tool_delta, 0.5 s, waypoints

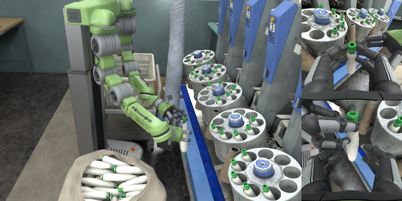R 179 763 984, 46 57 68, 87 -14 -47, 58, tips 18 -37 146, 18 37 147, -18 37 147, -18 -37 147. L 189 718 1025, 74 27 -62, -64 -3 -77, 12, tips 18 14 145, 18 -14 145, -18 -17 146, -18 17 146. Base. Camera 1566, 2 50 87, 100 -3 0

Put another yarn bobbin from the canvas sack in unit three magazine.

R461479414490475522501t500500500i500500500m500500500r500500500 L551456472514509501488t500488495i500518492m500522491r500478491 B500500500
